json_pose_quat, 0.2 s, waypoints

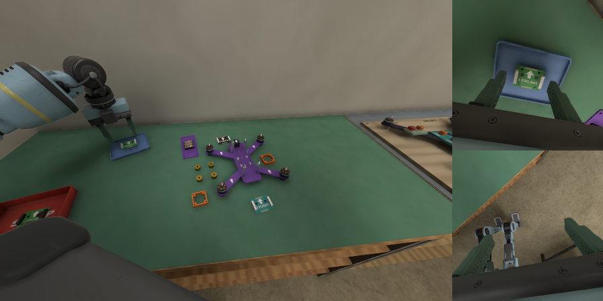R 366 -339 206, 0 0 -100, 0 -100 0, 110. L 499 507 48, 0 -1 -100, 77 -64 0, 65. Base. Head 19 44. Camera 219 27 378, 68 24 -69, 33 -95 0
{"right": {"position": [0.366, -0.339, 0.206], "rotation": [0.000, 1.000, 0.000, 0.000], "gripper": 0.110}, "left": {"position": [0.499, 0.507, 0.048], "rotation": [0.003, 0.906, 0.422, -0.004], "gripper": 0.065}, "base": [0.000, 0.000, 0.000], "head": [0.332, 0.761]}

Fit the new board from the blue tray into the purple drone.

{"right": {"position": [0.365, -0.339, 0.206]}, "left": {"position": [0.500, 0.508, 0.045], "rotation": [0.003, 0.907, 0.422, 0.000]}}
